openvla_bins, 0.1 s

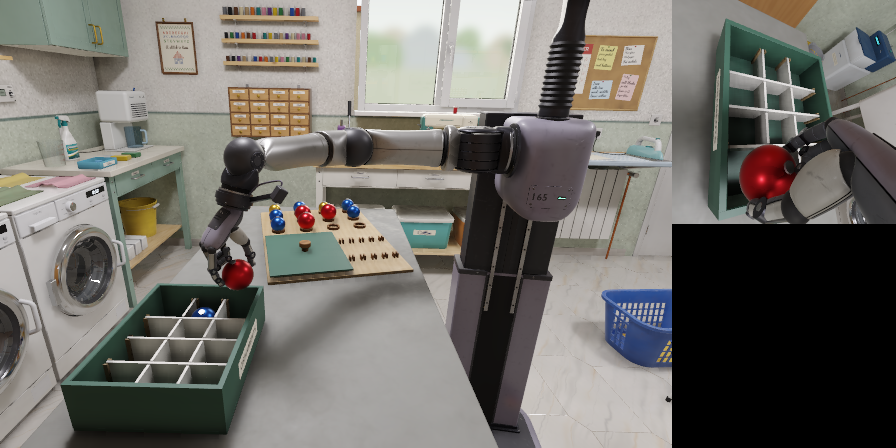R -181 85 660, 21 85 48, -71 47 -53, 34, tips 12 6 104, 13 69 106, 5 37 58, -8 35 51. Base. Camera 1315, 2 -94 -34

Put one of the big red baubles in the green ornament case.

128 131 129 128 128 128 61 128 128 128 128 128 128 128 128 128 128 128 128 128 128 128
